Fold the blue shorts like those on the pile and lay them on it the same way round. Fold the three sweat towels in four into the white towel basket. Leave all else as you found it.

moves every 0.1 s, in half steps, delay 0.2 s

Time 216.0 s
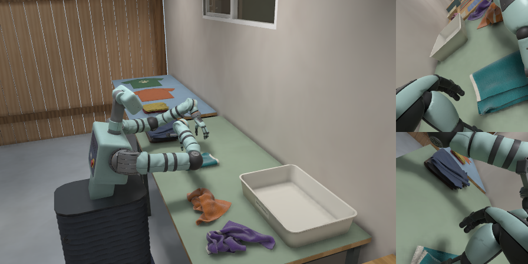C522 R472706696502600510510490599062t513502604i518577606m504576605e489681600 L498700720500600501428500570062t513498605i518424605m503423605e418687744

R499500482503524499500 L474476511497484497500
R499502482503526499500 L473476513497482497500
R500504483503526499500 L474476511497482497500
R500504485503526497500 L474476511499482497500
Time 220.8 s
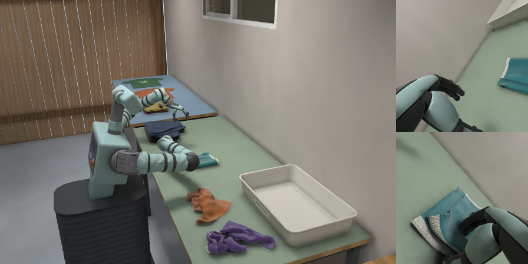C522 R476729684515599506592484537048t513509605i518571606m503570605e485686607 L468678734514599501401514497062t513498605i518424605m503423605e380672761

R503502497t500504500i500495500m500495500
R503502497500500500500t500504500i500495500m500495500
R503502499501500498500t500504500i500495500m500495500
R503504499t500504500i500494500m500495500
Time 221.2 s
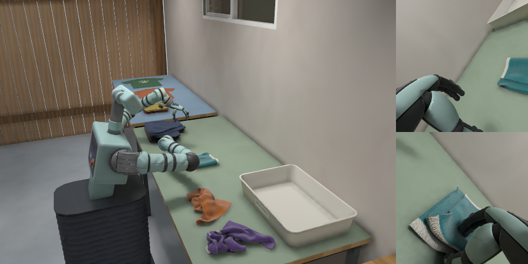C522 R477729684515599506592484537041t513513605i518567606m503566605e486686607 L468678734514599501401514497062t513498605i518424605m503423605e380672761

R503502499503500499500t500505500i500494500m500495500
R503502499501500498500i500494500
R503504499501500498500t500505500i500493500m500495501
R501502498502500496500t500505499i500493499m500495500
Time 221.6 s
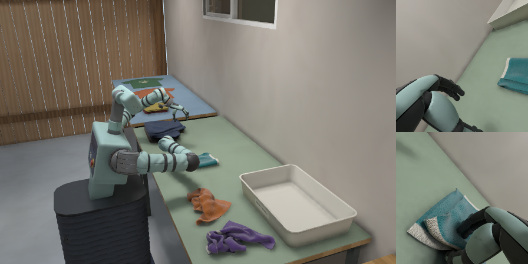C522 R478729685517598507591481537033t512516605i518562606m503562605e486687607 L468678734514599501401514497062t513498605i518424605m503423605e380672761

R502502496502500496500t500505499i500493499m500495500
R501504498502500496500t500505500i500492500m500494500
R499504497502500496500
Rt500504500i500493499m500495500
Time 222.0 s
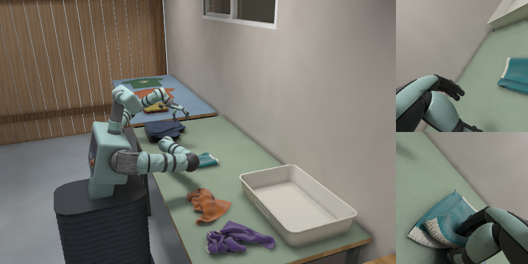C522 R479729685520598508590478537024t513521604i518558606m503558605e485687607 L468678734514599501401514497062t513498605i518424605m503423605e380672761

Rt500506500i500497499m500499500
R499504497t500507499
hold
hold
